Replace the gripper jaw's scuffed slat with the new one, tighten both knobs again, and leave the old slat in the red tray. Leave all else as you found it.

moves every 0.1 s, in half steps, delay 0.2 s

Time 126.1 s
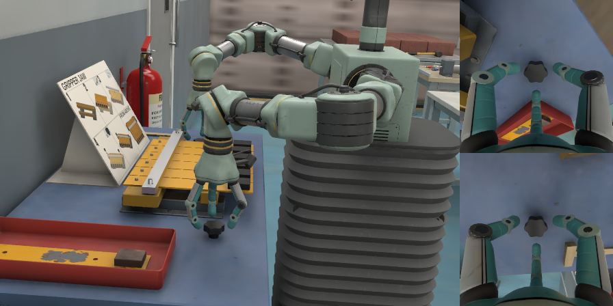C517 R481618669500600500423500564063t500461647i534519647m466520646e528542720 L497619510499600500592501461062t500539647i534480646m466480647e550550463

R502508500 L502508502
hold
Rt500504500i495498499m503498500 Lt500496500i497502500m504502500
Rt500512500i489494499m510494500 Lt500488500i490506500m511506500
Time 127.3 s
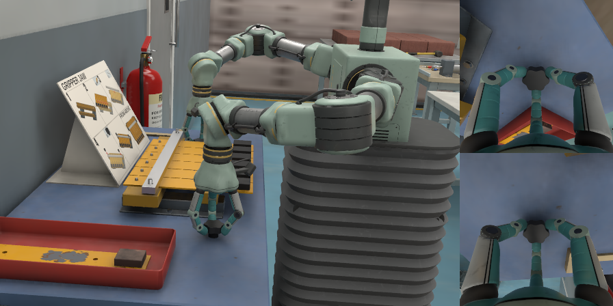C517 R481622669500600500423500564036t500474647i522512647m476514647e527544719 L497623510499600500592501461034t500525646i523487645m480488645e549552463

Ri480487489
Rt500517492i479487488
Rt500518492i478486487m523486487
hold
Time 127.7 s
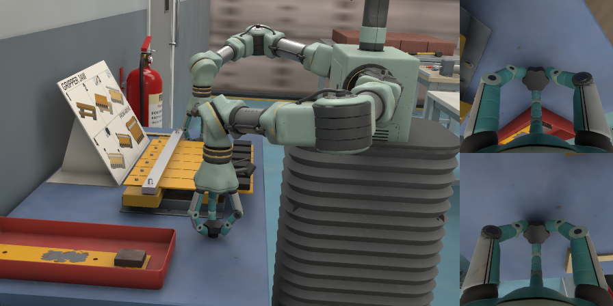C517 R481622669500600500423500564034t500476646i520512646m477513646e527544719 L497623510499600500592501461033t500525646i522487645m480488645e549552463

hold
R502484502 L502474502
R502470502 L502450502
R502452500 L502422502
R504440500 L504408502e500462504
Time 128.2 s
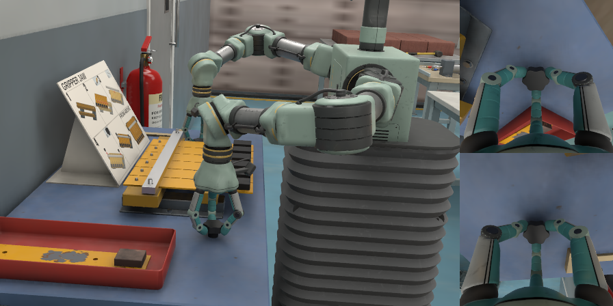C517 R481622669500600500423500564034t500476646i520512646m477513646e527544720 L497622510499600500592501461033t500525646i522487645m480488645e549552463

R502432500 L500398504500496500500
R502430500 L492394508500488500500i478515488m521512489
R502428500 L473400517500470500500
R498428496500498500500 L457414529500454500500
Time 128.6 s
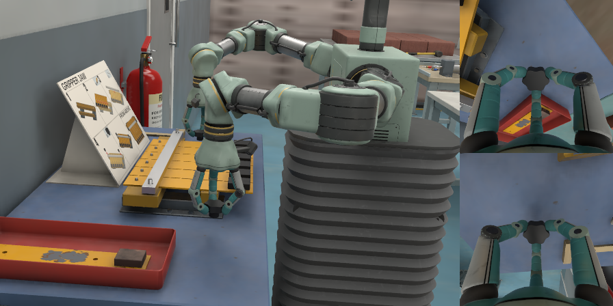C517 R481614669499600500423500564034t500476646i520512646m477513646e528539720 L497609510499600500592501461033t500525646i522487645m480488645e551547463

R494426488500492498500 L445436536500442500500
R487428478500486500500 L439460540500436500500
R479436461500478500500 L437480542500432500500t500480491i476515486m522513488
R472446447500470500500 L435492542500430500500t500477489i473517483m526515485
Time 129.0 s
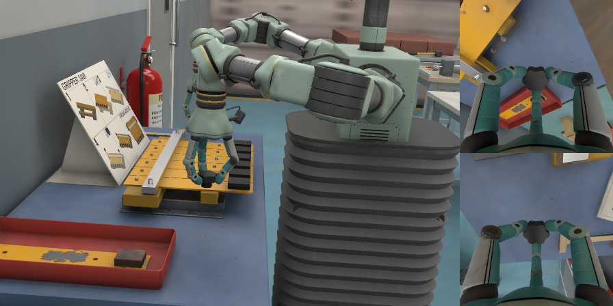C517 R481602668500600500422500563034t500476646i520512646m477513646e530533719 L491595514499600500598501481033t500525646i523487645m480488645e545538467

R464462433500464500500 L435496540500430500500t500475487i470519480m528516482
R458478425500458500500 L435498540500432500500t500474486i468520479m530517481
R454490421500456500500 L435498540500432502500
R454498421500454500500 L435498542500432502500
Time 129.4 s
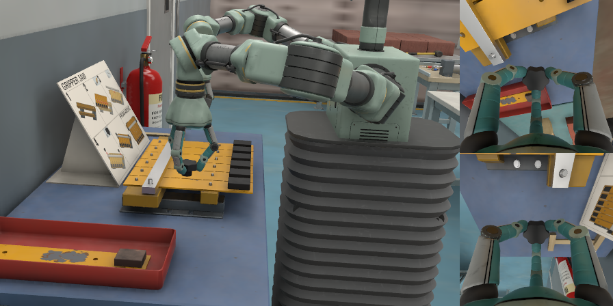C517 R476593661500600500414500551034t500476646i520512646m477513646e525527712 L480592520500600500598500520033t500524646i523487645m480488645e535532475

R458502425500456500500 L435498542500432502500
R464506433500462502500 L437500542502434502500
R475514453500474502500 L445508536502442502500
R487524476500486502500 L457518529500452502500
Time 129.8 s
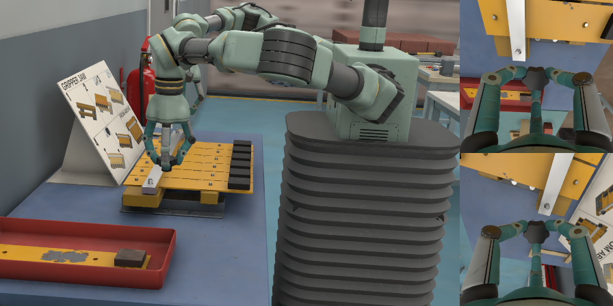C517 R469592648500600500404500527034t500476646i520512646m477513646e517526699 L469593527500600499583501556033t500524645i523487645m481488645e526528484

R496528492 L475526519500470502500
R502524500 L490528512t500479490i474516485m523514487
L498520504t500482492i477515487m520512489
R504504502 L502510500
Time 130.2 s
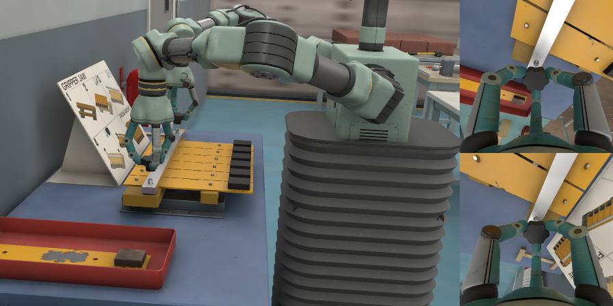C517 R465596642500600501401500516034t500476646i520512646m477513646e513528693 L461595532499600500563501578033t500524645i523487645m481488645e519527492

hold
hold
Ri477486487m523485487
hold
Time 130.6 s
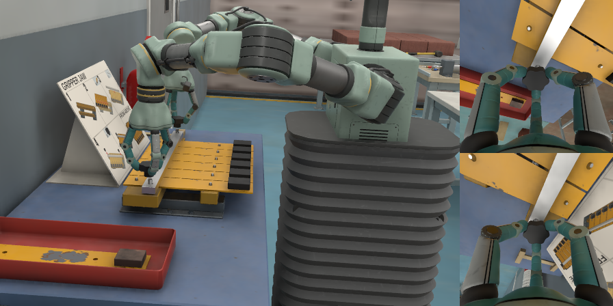C517 R465598641500600500401500516034t500476646i520512646m477513646e513529693 L460598532499600500561501579033t500524646i523487645m480488645e518528492

hold
R504500502500498500500 L504498504500500498500
R504504502 L506500504500500496500
R504506504498498500500 L506502506
L506504504
R502504502 L504504502
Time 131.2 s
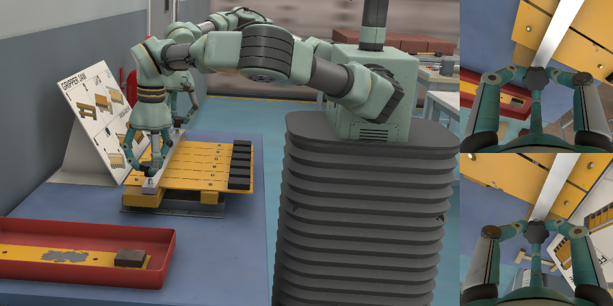C517 R465599642500600500401500515034t500476646i520512646m477513646e513530694 L460599533500600500562500579033t500525646i523487645m480488645e518528492

R502504500 L504506500
R502506500 L502506500
R502508500 L502508500
R502512500t500521490i475485484m526484484 L502508502
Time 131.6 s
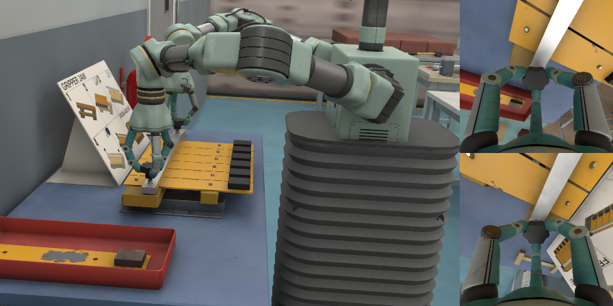C517 R465600642500600500401500515034t500476646i520512646m477513646e513530694 L461600533501600500562500579033t500525646i523487645m480488645e518529492

R502516502500506500500t500524488i472483481m529482481 L502510502500506500500
R502516502500544498500t500527486i469481479m533481479 L502508502500542500500
R502514502500588498500i469481479m533480478 L502504502500584500500m519513490
R502514502500624498500t500527485 L502500502500620500500t500480490i475515485m521514488
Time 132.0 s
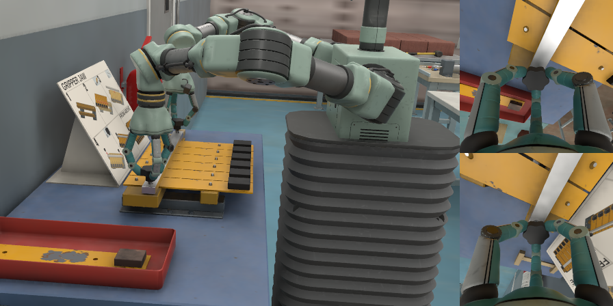C517 R465600642499600499401500515033t500476646i520512645m477513646e512531694 L461601533500600500562500579033t500524646i523487645m480488645e517530492

R504514502502638498500i469481478 L502498502500634500500t500478489i472518483m525515485
R504502504500644500500 L504498502500638500500t500475487i470519480m529516482
R504502504500644500500 L504498502500638500500t500474486i469520479m530517480
R504502504500644500500 L504498502500638500500
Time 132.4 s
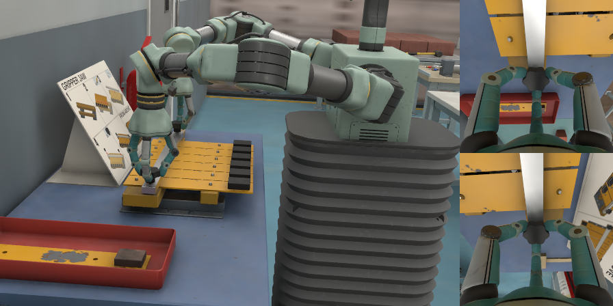C517 R465602641500600500424501565033t500476646i520512646m478513646e512533694 L461602533500600500594500535033t500524645i522486645m479489646e517534491

R506502502500644500500 L504498502500638500500
R506502502500644500500 L504498502500638500500
R506500502500644500500 L504498502500638500500
R506502502500644498500e494526500 L506498502500636500500i470522479
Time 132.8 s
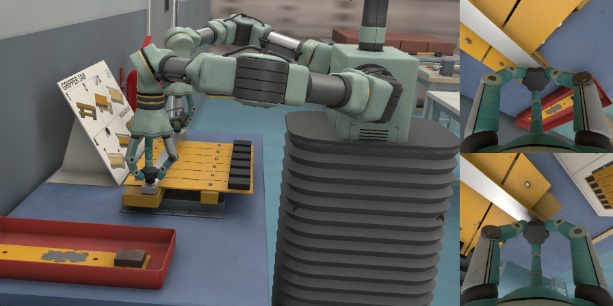C517 R465602642500600500495500600033t500476646i520512646m478513646e512535695 L460602533500600500591500459033t500524645i522486645m479489645e516540489

R506502502500644498500 L506498502500636500500
R506502502500644498500 L506498502500636500500
R506500500500644500500 L506498502500638498500i471522479m532516480
R506502500500644500500 L506498500500638498500
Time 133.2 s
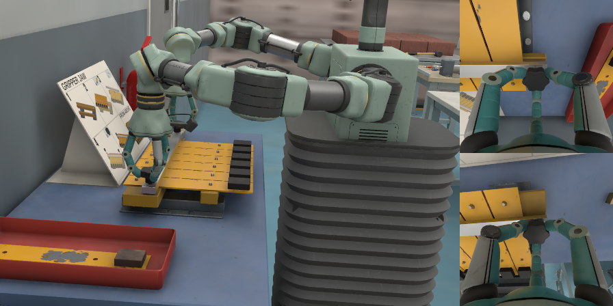C517 R465602642500600499568501573033t500476646i520512646m478513646e511538696 L460602533500600500537500407033t500524645i521486645m479489645e516546489

R506502500500644500500 L506498500500638500500
R504502500500644498500 L506498500500638500500
R504500500500644498500e492536496 L506498500500638500500
R504500500500646498500 L506498500500638500500
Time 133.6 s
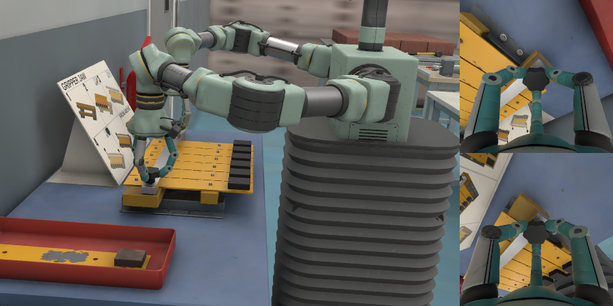C517 R465602642499600499600501501033t500476646i520512646m478513646e511541697 L460602533500600500461500408033t500524645i521487645m479489646e515551489

R504502498500646500500 L506498500500638500500
R502502498500644500500 L506498498500638500500
R502500498500644500500 L506498498500638500500
R502500500500644498500 L504498498500638500500
